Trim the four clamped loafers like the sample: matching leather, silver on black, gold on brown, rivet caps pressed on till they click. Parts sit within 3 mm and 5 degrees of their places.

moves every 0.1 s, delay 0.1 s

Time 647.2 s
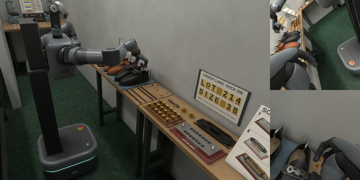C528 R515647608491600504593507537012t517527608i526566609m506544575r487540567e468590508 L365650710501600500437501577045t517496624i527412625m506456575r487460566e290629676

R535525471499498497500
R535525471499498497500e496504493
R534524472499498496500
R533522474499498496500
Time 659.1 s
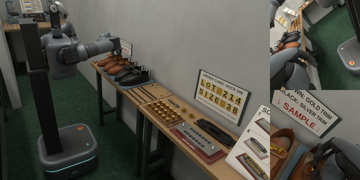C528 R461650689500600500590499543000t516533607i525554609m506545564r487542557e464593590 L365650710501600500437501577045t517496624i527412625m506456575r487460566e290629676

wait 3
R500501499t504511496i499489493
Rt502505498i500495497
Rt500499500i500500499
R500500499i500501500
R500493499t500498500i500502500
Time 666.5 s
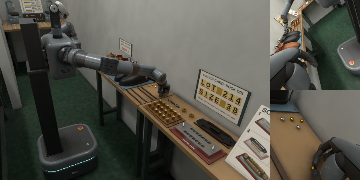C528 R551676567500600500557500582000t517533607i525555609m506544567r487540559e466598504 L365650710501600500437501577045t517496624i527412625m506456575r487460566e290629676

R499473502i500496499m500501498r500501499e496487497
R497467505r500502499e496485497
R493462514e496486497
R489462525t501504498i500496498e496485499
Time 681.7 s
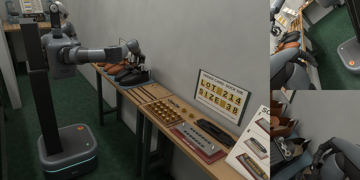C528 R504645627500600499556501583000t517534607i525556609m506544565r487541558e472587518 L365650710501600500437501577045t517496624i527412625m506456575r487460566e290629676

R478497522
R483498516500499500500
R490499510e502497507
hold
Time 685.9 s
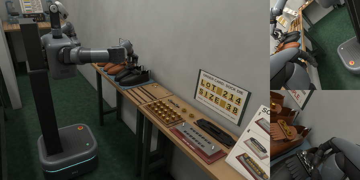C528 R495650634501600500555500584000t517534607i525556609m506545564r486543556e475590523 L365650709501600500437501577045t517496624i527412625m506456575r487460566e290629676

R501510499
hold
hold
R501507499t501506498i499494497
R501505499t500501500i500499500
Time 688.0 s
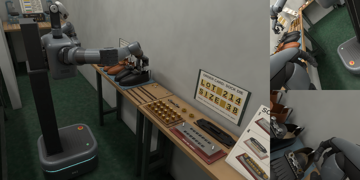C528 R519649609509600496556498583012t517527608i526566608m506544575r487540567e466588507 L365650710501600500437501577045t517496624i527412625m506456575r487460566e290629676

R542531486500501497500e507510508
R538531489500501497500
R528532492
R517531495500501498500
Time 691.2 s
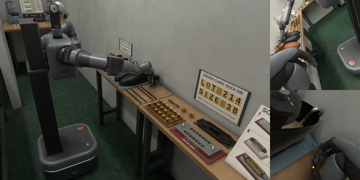C528 R538677605513599496557496582001t517533607i525558608m506544574r487540566e472601515 L365650710501600500437501577045t517496624i527412625m506456575r487460566e290630676

Rt501503499i500496499m500500497r500500497
Rm500500497r500500497
Rt500503499m500500497r500500497
R500499500t500504499m500500497r500500497
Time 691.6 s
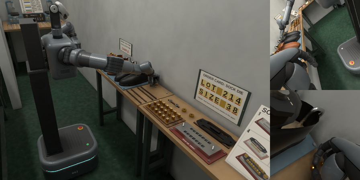C528 R538677605513599496557496582000t517534607i525556609m506544570r487540562e472601515 L365650710501600500437501577045t517496624i527412625m506456575r487460566e290630676

R500492500m500500497r500500497
R500482500i500496499m500500497r500501498
R499471500e497483496
R496464502
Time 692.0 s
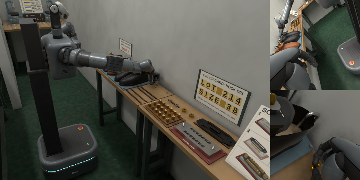C528 R538670605513599496557496582000t517534608i525556609m506544566r487541559e471598514 L365650710501600500437501577045t517496624i527412625m506456575r487460566e290629676

R489457504i500496498m500500499r500501499
R480454507
R470458510
R461466514
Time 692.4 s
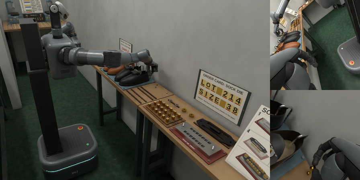C528 R532654607514599496557496582000t516534608i525556609m506544565r487542558e469592511 L365650710501600500437501577045t517496624i527412625m506456575r487460566e290629676

R455475517
R451483518e496490497
R449489520
R450492523
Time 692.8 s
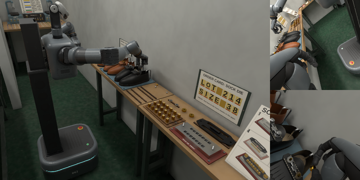C528 R509643615514599496557495582000t516534608i525556609m506544565r487542558e467586509 L365650710501600500437501577045t517496624i527412625m506456575r487460566e290629676

R453492529499499501500
R457492534
R463491540e516496535
R470491546
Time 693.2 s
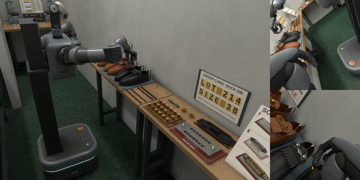C528 R490640629513599495557497582000t516534608i525556609m506544565r487542558e472586519 L365650710501600500437500577045t517496624i527412625m506456575r487460566e290629676

R479491550
R485492553
R489492553
R491495549e503498550
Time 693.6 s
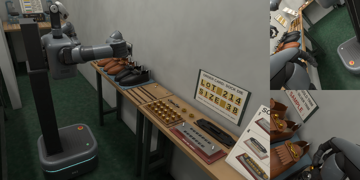C528 R482636651513599494557497582000t516534608i525556609m506544565r487542558e477586542 L365650710501600500437500577045t517496624i527412625m506456575r487460566e290629676

R494506539e501503539
R496517527e500507528
R499521513e501510513
R501517503
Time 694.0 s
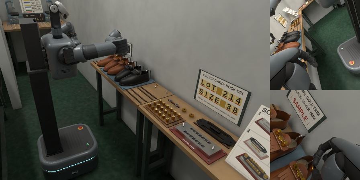C528 R480642664513599494557497582000t516534608i525556609m506544565r487542558e477588556 L365650710501600500437501577045t517496624i527412625m506456575r487460566e290629676

R501510499
hold
hold
Rt503504498i500496497
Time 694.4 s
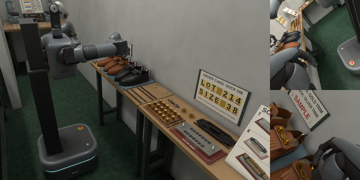C528 R480644664513599495557497582000t516534608i525556609m506544565r487542558e478589555 L365650710501600500437501577045t517496624i527412625m506456575r487460566e290629676

R499500500
R494502503
R489505506
R489506506
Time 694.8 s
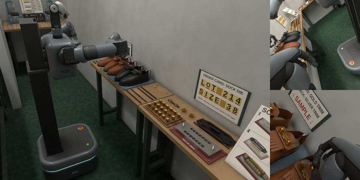C528 R478645665513599495557497582000t518534608i525556609m506544565r487542558e477590557 L365650710501600500437501577045t517496624i527412625m506456575r487460566e290629676

R492506505
R495504503
hold
hold
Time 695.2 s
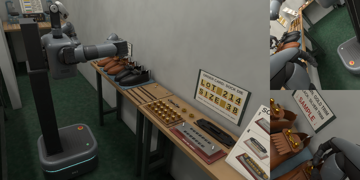C528 R475647666513599495557497582000t518534608i525556609m506544565r487542558e477591559 L365650710501600500437501577045t517496624i527412625m506456575r487460566e290629676

hold
R500501499
R500503499t501504499
R500504500
R500504500
R500503500
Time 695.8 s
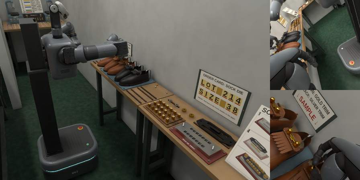C528 R475648666513599495557497582000t518534608i525556609m506544565r487542558e477592559 L365650710501600500437501577045t517496624i527412625m506456575r487460566e290629676

R500503500
R500503500
R500504500
hold
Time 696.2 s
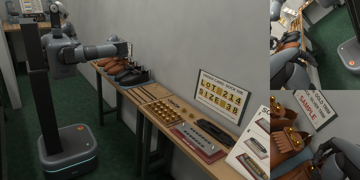C528 R475649666513599495557496582000t518534608i525556608m506544565r487542558e477592559 L365650710501600500437501577045t517496624i527412625m506456575r487460566e290629676

R500500500
hold
hold
R500500499
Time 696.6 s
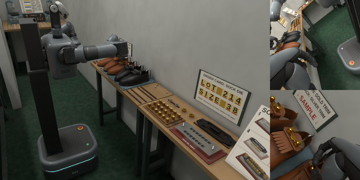C528 R475649666513599495557497582000t518534608i525556608m506544565r487542558e477592559 L365650710501600500437501577045t517496624i527412625m506456575r487460566e290629676

hold
hold
Rt501505498i500495498
Rt501509496i499492496
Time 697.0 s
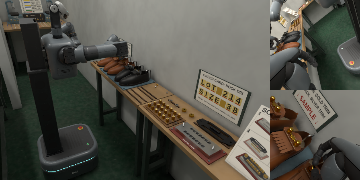C528 R475649666513599495557497582000t518534608i525556608m506544565r487542558e477592559 L365650710501600500437501577045t517496624i527412625m506456575r487460566e290629676

R500501499t501512494i499489494
R500502499m500501499r500501499
R500503499t502512494
R500504499m500501499
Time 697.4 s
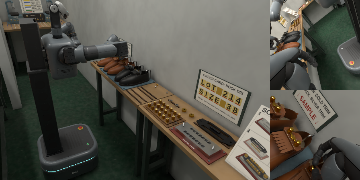C528 R475649666513599495557496582000t517535608i525556609m506545564r486543557e477592559 L365650710501600500437501577045t517496624i527412625m506456575r487460566e290629676

R500505499i499488493m500500499r500500499
R500506499
R500507499
R500508499
R500508499499500500500
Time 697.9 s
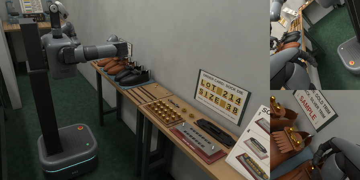C528 R475649666513599496557496582000t516535608i525556609m506545564r486543556e477593559 L365650710501600500437501577045t517496624i527412625m506456575r487460566e290629676

R500509499
R500510499
hold
hold
R500508498t502506498i500494497
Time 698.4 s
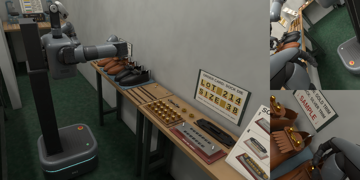C528 R475649666514599496557496582000t516535607i525556609m506545564r486543556e477593559 L365650709501600500437501577045t517496624i527412625m506456575r487460566e290629676

R500506498t500500501i500499500
R500505499t500499500i500501500
R500504499t500498500i500502500
R500496499t500497500i500503500
R502488497t500496501i500503501
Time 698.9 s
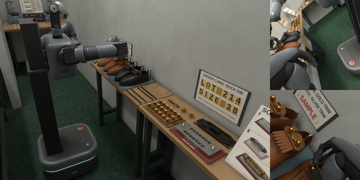C528 R475650666514599495557496582001t516534607i525557608m506545564r486543556e477593559 L365650710501600500437501577045t517496624i527412625m506456575r487460566e290629676

R510485489500498500500t500493501i501508501m500499504r500499504
R519489478500496500500m500500506r500499505
R528495468500493500500t501497500m500500506r500499505e502496459
R534499462501490500500t501499500m500500506r500499505e499496453
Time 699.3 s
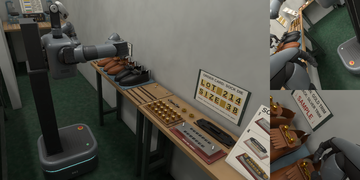C528 R481645660514599495553497585011t516527608i526565609m506544568r487542560e478590548 L365650710501600500437501577045t517496624i527412625m506456575r487460566e290629676

R537501459500489501500m500499505r500499505e496497451
R537501459500488501500r500499504e493497454
R537501459500487500500m500500502e490495457
R538501458500487500500r500500501
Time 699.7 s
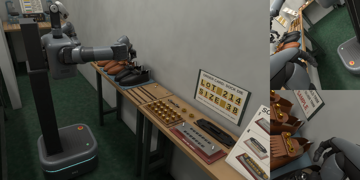C528 R497645643514599498537496593012t517527608i526566609m506543574r487540566e476589528 L365650710501600500437501577045t517496624i527412625m506456575r487460566e290629676

R538502458500487500500
R538501459500486500500
R538501459500486500500
R537501459500486500500
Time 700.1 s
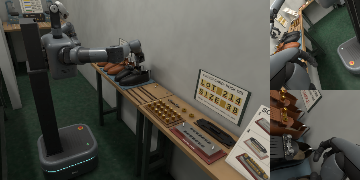C528 R514646625514599501518496598012t517526608i526566609m506544574r487540566e471588516 L365650710501600500437501577045t517496624i527412625m506456575r487460566e290629676

R537502458499486500500
R537504459499486500500
R536511460500486500500e502509501
R534519463500487500500
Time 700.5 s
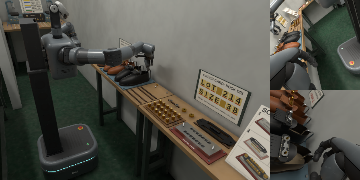C528 R529646610514599504500496600012t517526608i526566609m506544574r487540566e470590513 L365650710501600500437501577045t517496624i527412625m506456575r487460566e290629676

R528529470499488500500
R520538478499489500500
R512539487500491500500
R505535494500493500500
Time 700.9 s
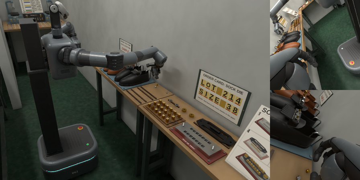C528 R541658597513599506482496598012t517526608i526566609m506544574r487540566e473598517 L365650710501600500437501577045t517496624i527412625m506456575r487460566e290629676

R501527498500495499500
R500519499499497499500
R500509500
R500503500
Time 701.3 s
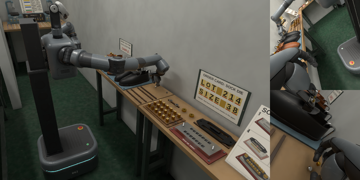C528 R542671595512599507474496596012t517526608i526566609m506544574r487540566e475605521 L365650710501600500437501577045t517496624i527412625m506456575r487460566e290629676

R500500500500500500500e500497500
Re501496502
hold
hold
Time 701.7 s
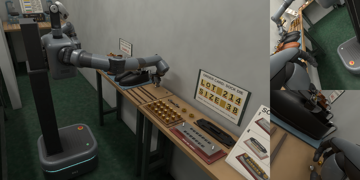C528 R542672595512599507474496596012t517526608i526566609m506544574r487540566e475604521 L365650710501600500437501577045t517496624i527412625m506456575r487460566e290629676

R501504504
R502507508
R502510508
R501511506
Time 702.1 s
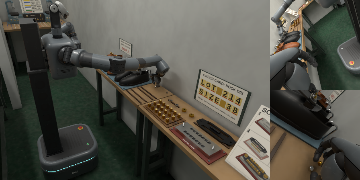C528 R543673597512599507474496596012t517526608i526566609m506544574r487540566e476606524 L365650710501600500437501577045t517496624i527412625m506456575r487460566e290629676

R500510503
R500508501
hold
hold
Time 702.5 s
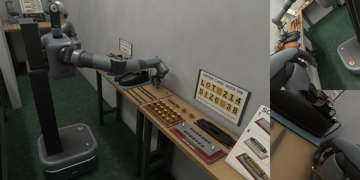C528 R543678599512599507474496596012t517526608i526566609m506544574r487540566e476608525 L365650710501600500437501577045t517496624i527412625m506456575r487460566e290629676

hold
Rt500503500i500497500
Rt500505500i499495500
Ri500495500
Ri500495500
